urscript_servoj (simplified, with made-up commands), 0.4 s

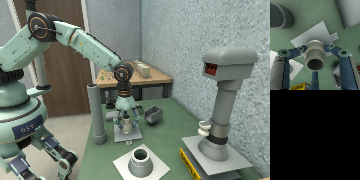R joints -14 44 72 -3 53 -48, 572 147 53, 0 0 -100, 45 89 0, 50, tips 0 -33 146, 29 17 146, -28 17 146. Torso joints 150. Base. Camera 821 -310 418, -38 86 -35, 92 40 -2
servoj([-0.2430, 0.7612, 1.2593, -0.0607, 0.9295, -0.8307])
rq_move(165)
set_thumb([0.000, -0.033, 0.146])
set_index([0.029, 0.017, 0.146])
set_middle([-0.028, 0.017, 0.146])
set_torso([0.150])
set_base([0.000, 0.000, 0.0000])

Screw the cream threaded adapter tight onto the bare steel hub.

servoj([-0.2443, 0.7619, 1.2558, -0.0590, 0.9337, -0.0036])
rq_move(192)
set_thumb([0.000, 0.000, 0.130])
set_index([-0.012, -0.006, 0.120])
set_middle([0.012, -0.006, 0.119])
set_base([0.000, 0.000, 0.0001])
